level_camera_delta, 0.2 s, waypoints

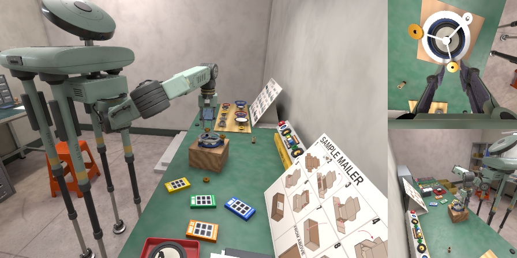R 59 360 890, 0 100 0, -99 0 11, 34. Base. Camera 533, -1 40 92, 100 2 0

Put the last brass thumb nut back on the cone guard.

R500480470500461500504 B500500500
